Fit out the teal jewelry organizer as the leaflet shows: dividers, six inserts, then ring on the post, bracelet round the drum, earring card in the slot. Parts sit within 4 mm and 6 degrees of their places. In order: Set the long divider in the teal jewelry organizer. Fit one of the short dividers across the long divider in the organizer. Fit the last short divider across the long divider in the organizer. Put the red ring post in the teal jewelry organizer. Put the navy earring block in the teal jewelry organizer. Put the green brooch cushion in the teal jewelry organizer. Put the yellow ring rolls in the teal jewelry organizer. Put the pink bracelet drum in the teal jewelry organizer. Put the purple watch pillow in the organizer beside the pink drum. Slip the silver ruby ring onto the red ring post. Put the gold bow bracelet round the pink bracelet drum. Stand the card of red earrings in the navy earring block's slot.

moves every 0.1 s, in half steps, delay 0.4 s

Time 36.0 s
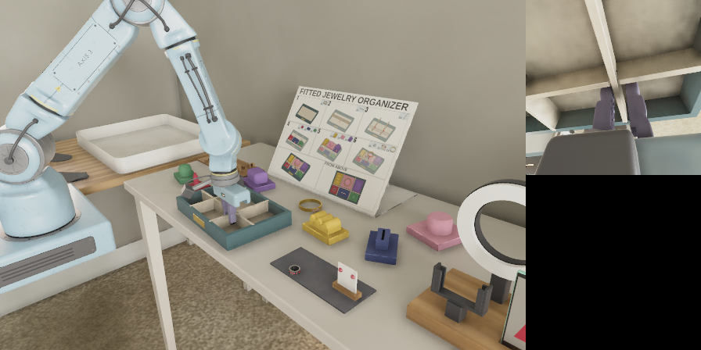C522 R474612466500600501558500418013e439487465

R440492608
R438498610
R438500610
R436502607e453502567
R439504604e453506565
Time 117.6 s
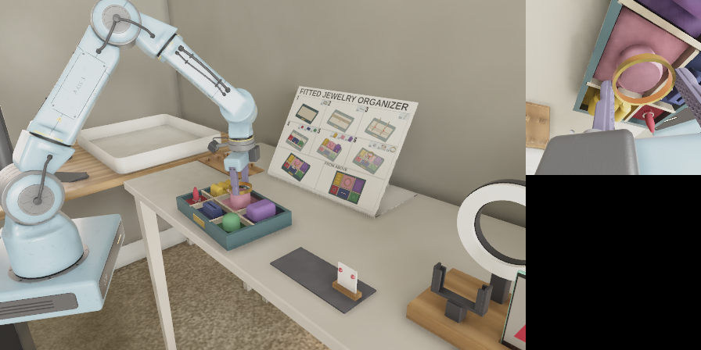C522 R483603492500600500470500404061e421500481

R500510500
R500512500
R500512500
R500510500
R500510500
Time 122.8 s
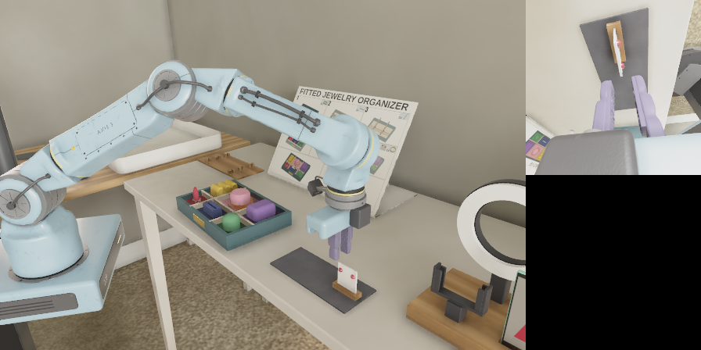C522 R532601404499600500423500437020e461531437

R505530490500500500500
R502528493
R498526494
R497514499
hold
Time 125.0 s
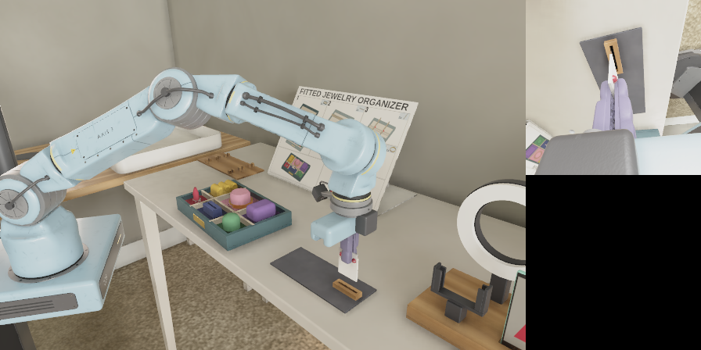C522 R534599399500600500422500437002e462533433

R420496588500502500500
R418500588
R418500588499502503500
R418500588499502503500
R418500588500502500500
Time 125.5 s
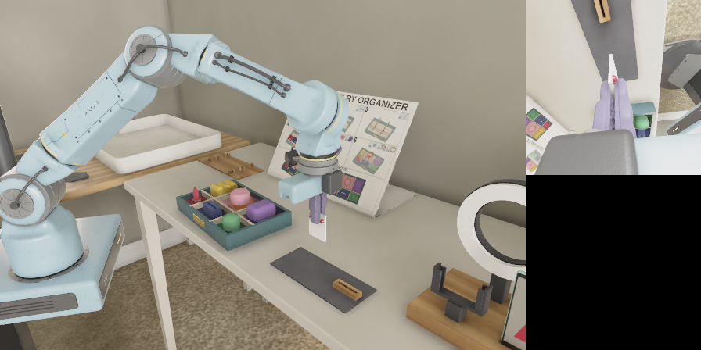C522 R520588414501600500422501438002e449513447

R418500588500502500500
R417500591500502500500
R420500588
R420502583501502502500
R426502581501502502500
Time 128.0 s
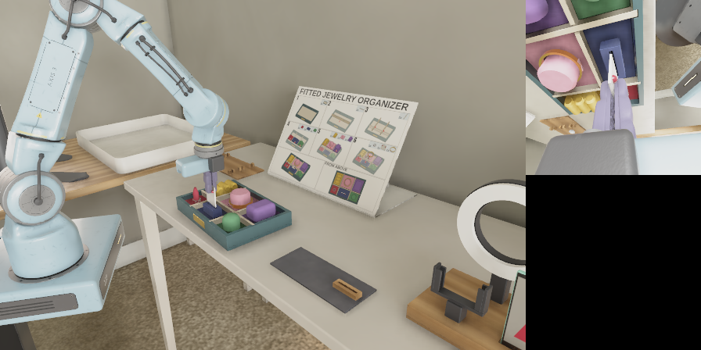C522 R464598472494599508419500442002e409489469

R501504497
R502502499497500497500
R500504500492500495500
R497504503489500493500
R497504503489500493500
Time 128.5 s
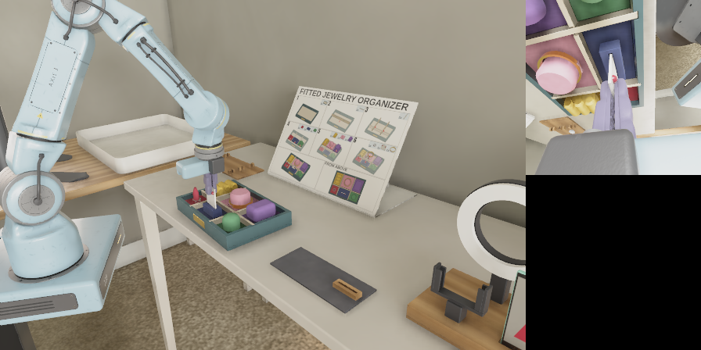C522 R464599472494599508419500442002e410490469

R499504503492500495500
R499508503
R500510500499500498500
R500510500
R500510500
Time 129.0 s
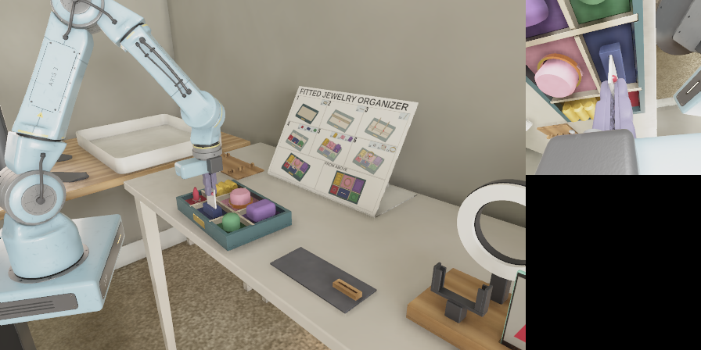C522 R464600472499600500419499442002e408490472

R500512500
R500512500
R500512500
hold
hold
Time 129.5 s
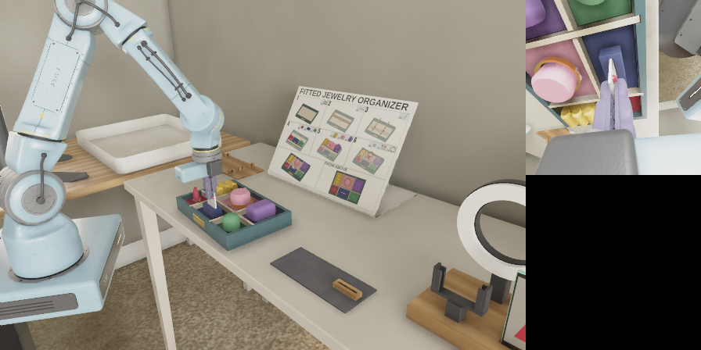C522 R464602472500600500418500442002e409491474

R500500500
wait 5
R500500500500500500510
R500500500500500500507
hold
hold
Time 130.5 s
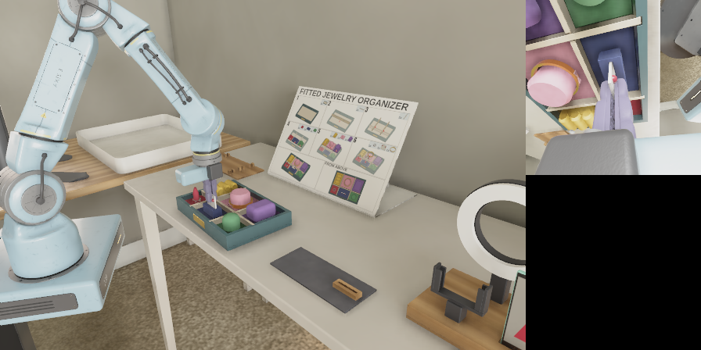C522 R464604472500600500419500442002e410491474

hold
R503498501
hold
hold
hold
R500476500
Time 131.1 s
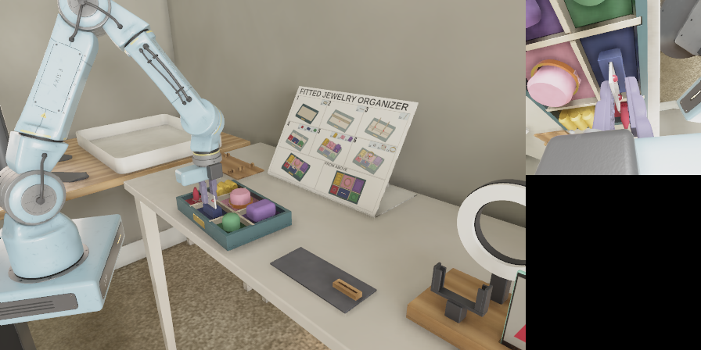C522 R464604472500600500419500442013e410491474

R499450503
R490434514
R485432527
R473438547
R462444563500500500540
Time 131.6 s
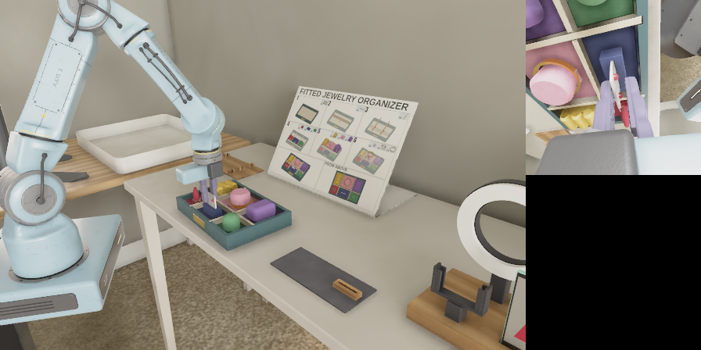C522 R464602472500600500419500442013e409491474

R456452572500500500540
R456456570500500500540
R464466558500500500540
R477476541500500500533
R489490521
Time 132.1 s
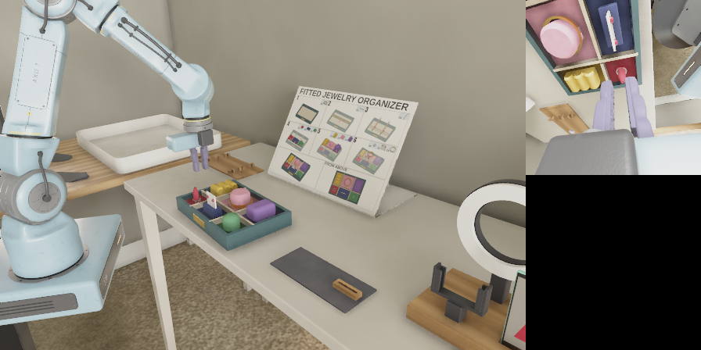C522 R458585482500600500419500442015e394484468

hold
R500500500
hold
hold
hold
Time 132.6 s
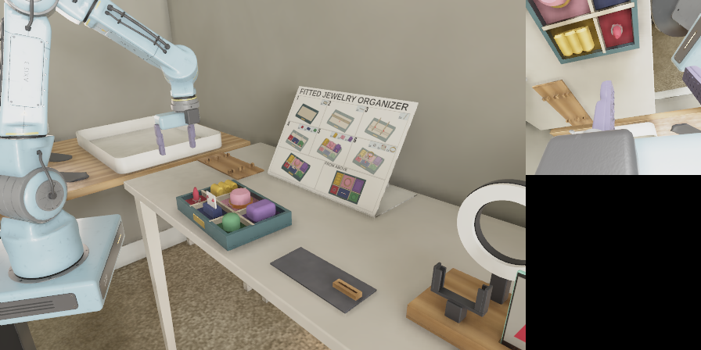C522 R449576495500600499418500442072e387482465

hold
hold
hold
hold
hold
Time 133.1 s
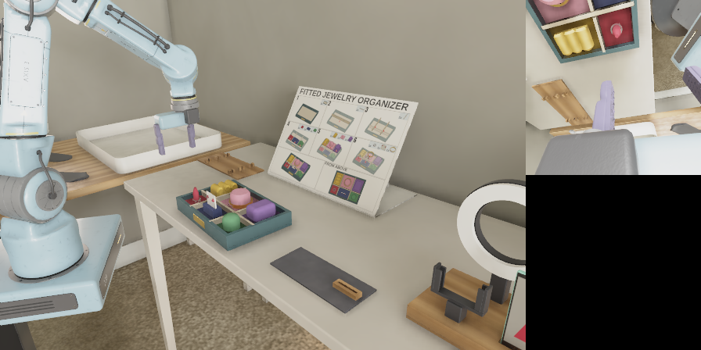C522 R449576495500600499419500442072e387482465

hold
hold
hold
hold
hold
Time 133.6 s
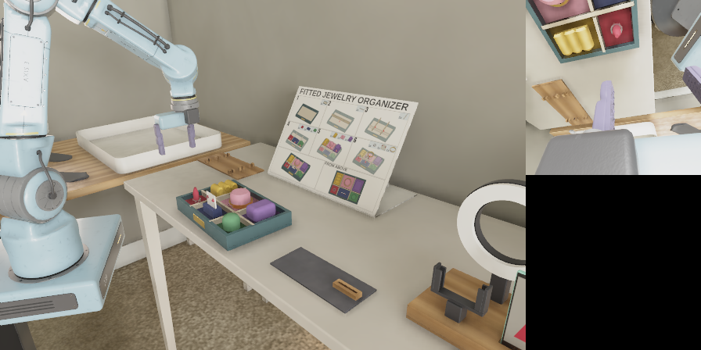C522 R449576495500600499419500442072e387482465

done
